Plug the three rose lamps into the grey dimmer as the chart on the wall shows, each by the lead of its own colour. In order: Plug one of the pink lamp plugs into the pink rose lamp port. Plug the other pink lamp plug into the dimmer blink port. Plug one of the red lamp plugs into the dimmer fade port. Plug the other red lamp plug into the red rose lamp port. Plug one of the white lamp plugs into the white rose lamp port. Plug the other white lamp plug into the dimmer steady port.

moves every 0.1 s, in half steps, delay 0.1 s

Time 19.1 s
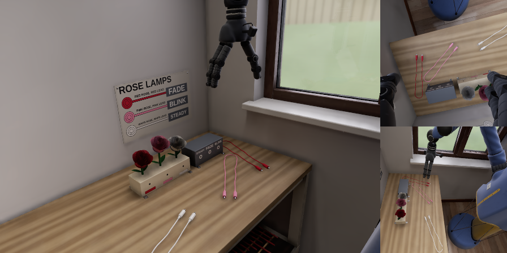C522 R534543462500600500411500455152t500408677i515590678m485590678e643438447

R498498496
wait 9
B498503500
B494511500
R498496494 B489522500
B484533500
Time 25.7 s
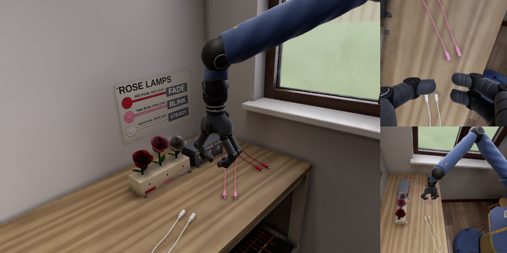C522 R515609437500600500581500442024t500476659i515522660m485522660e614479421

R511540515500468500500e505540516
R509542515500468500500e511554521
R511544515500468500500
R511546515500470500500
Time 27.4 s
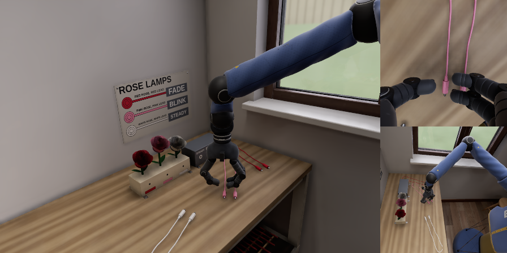C522 R522638447501600498599499485024t500476659i515522660m485522660e616502429

R498496496
hold
hold
R502512498
R504528498500502500500
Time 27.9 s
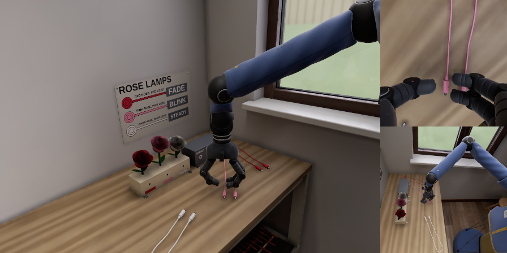C522 R522638447501600498599499485024t500476659i515522660m485522660e616502429

R504528500
R498518500
R490510499
R482506499
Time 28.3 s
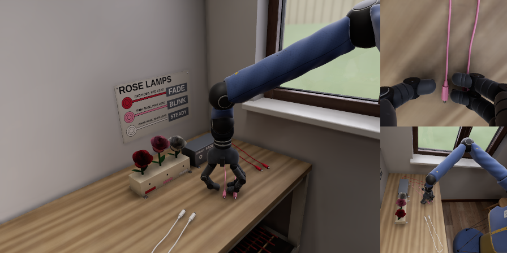C522 R522644447501600497599499484024t500476659i515522660m485522660e616506430

R480502501
R482502501
R486504499
R488506499
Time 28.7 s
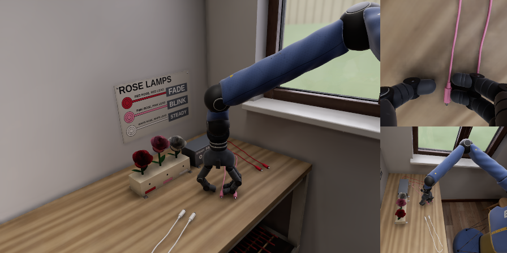C522 R518645448501600497599499484024t500476659i515522660m485522660e612507430

R490504499
R494502500
R498502498i500500501
hold
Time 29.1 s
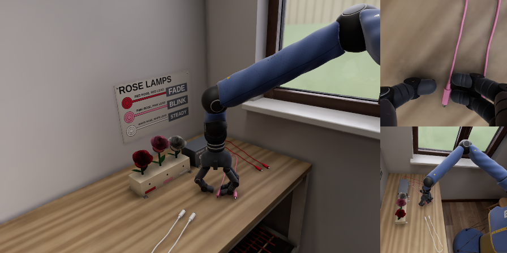C522 R516646448501600498599499484023t500477658i515522659m485522660e610508430

hold
Rt500504501i500496501m500496501
hold
Ri500496500m500495500
Rt500503500i500495500m500495500
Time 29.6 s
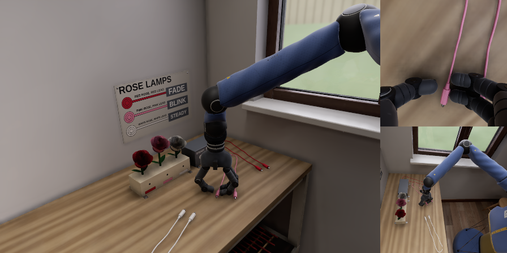C522 R516646448501600498599499484018t500480658i515519660m485520660e610508430

Rt500503500m500495500
Ri500496500m500495500
Rt500503501i500496501m500495500
Rt500503501i500496501m500495500
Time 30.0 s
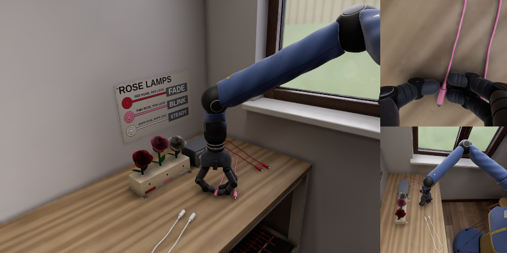C522 R516646448501600498599499484009t500483658i515515659m485514660e610508430

Rt500499500i500496500m500501500
Rt500498500i500495500m500501500
Ri500495500
Ri500495500
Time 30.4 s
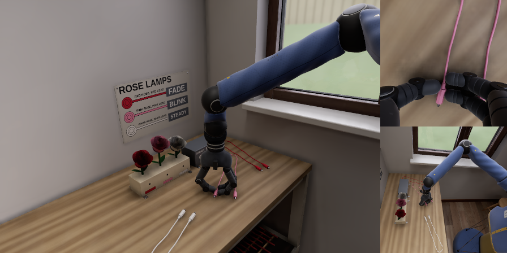C522 R516646448501600498599499484007t500483658i515511660m485513660e610508430

Ri500495500
hold
Ri500496501
Rt500503499i500500499m500498499
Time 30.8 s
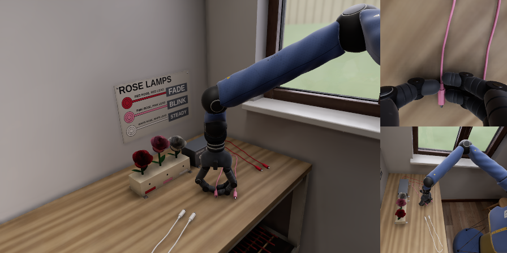C522 R516646448501600498599499484005t500483658i515506660m485513660e610508430

Rt500505498i500499498m500496498
Rt500507497i500497498m500494497
R500492496500502500500
R498474496500504500500
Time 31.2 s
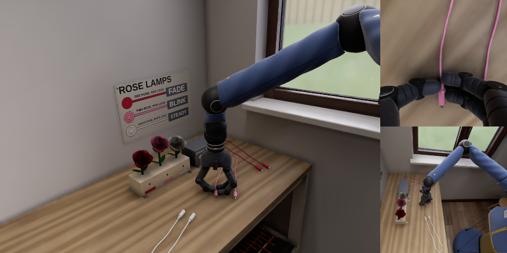C522 R516647448501600498599499484002t500485657i515505659m485513659e610508430

R494456496508516506500t500504499m500495499
R488446495519534515500t500503499i500499499m500497499
R486448491529548526500t500502500i500499500e564488496
R483456489534556536500t500503499i500498499m500496498
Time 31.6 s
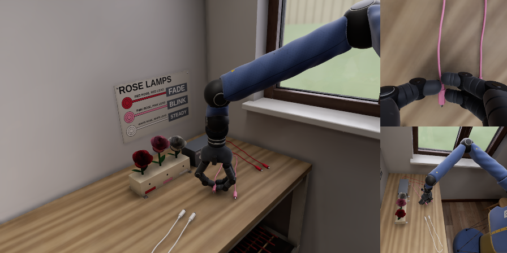C522 R515639448496600505595506471001t500485658i515505659m485513660e616505430

R477464489529560546500t500504498m500495498
R473468490521564551500t500505498i500497499
R470474492509566555500i500496498m500494497e556542501
R464482492495566554500t500506497
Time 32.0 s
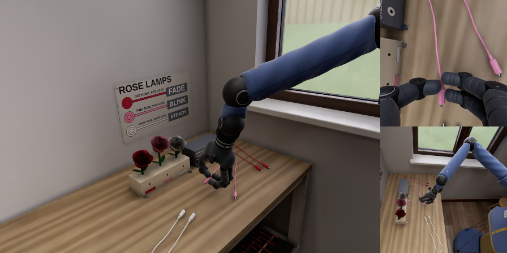C522 R510631447474591533566541438001t500485658i515505660m485512661e630508429

R460486494481566553500i500496498m500493497
R460494496469564548500
R458500500458562542500e512550505
R456504501450562533500i500496498e494542506
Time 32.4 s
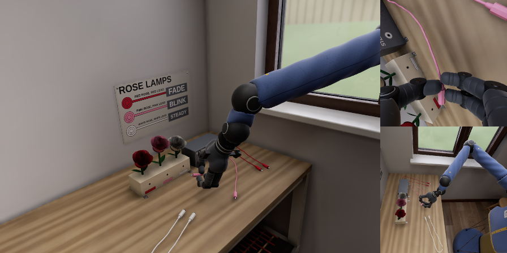C522 R501628446460582540509547412000t500486658i515504660m485512661e636518430

R456508501447562521500t500506497e474528507
R458514504442558507500e445518509
R457514510440554495500
R459518512443550483500
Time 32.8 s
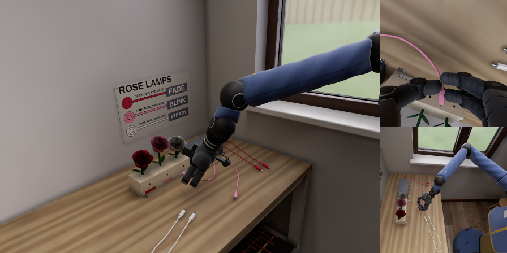C522 R492630447461589524460507409000t500486658i515504659m485512661e629523432

R461520514451540477500
R461518518461528478500
R465518520475518483500
R469514518
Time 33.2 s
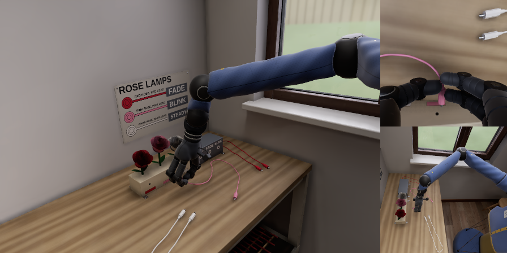C522 R485635450475597501435484426000t500486658i515504659m485512661e607526433

R479506513t500505498i500497499m500494498
Rt500504498i500498499m500495498
R498496500t500503499
hold
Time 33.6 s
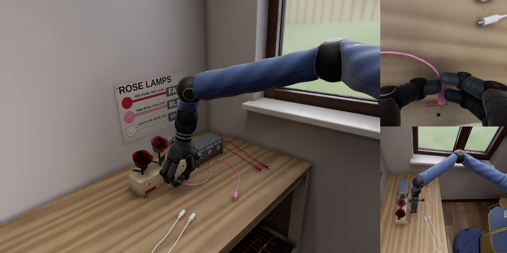C522 R480638453481598494430482431000t500486659i515504660m485512661e599528432

hold
hold
R496500506500506500500
R491500514498510498500
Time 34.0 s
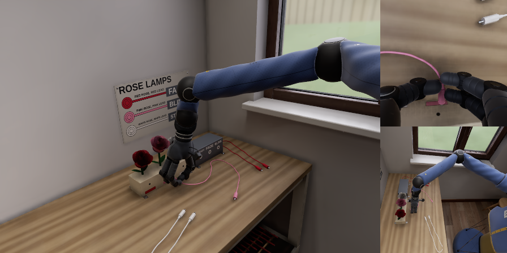C522 R479638453481598495430483430000t500485659i515504660m485512661e599528432

R487500513
R487498511500502500500e478498497
R490498507
R492496506
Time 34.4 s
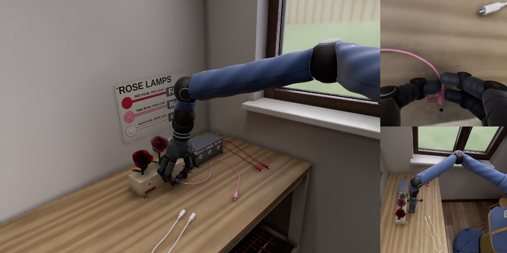C522 R477638457481598495427482434000t500485659i515504660m485512661e595528432

R494494504
R494492504
R494492506
R492492506t500504498
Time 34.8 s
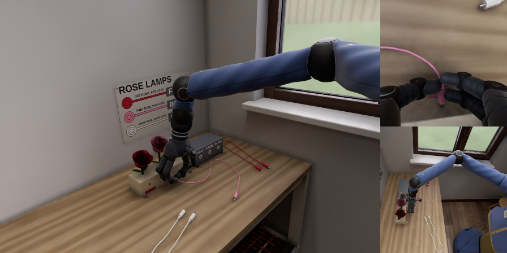C522 R476638458481598495427482434000t500485659i515504660m485512661e593527432

R492494508
R489494509t500505497i500497499m500494497
R487496509t500506497
R485498509i500497498
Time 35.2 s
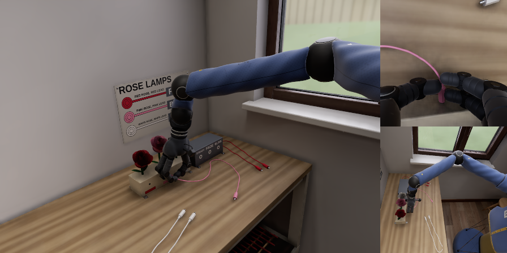C522 R475637459481598495427482434000t500485659i515503659m485512661e592527431

R490500507t500507496i500497498m500493496
R492498506
R498498500
R502496494
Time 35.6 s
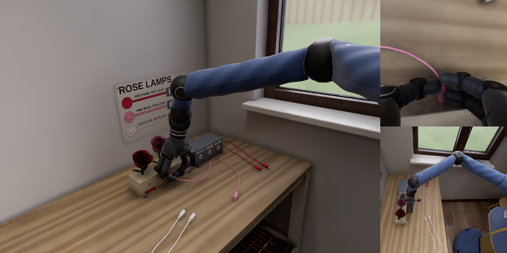C522 R474638460481598495427482434000t500485659i515503659m485512661e591528431

R502498494
R502496494
hold
Rt500506497m500494498
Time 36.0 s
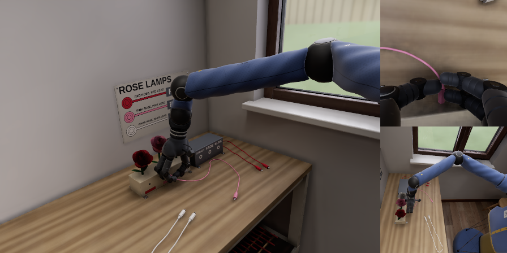C522 R474638459481598495427482434000t500485659i515503659m485511660e592528432

hold
Rt500503497i500503499m500498498
Rt500496498i500512500m500506499
Rt500492500i500517501m500510500
Rt500491500i500515501m500511500
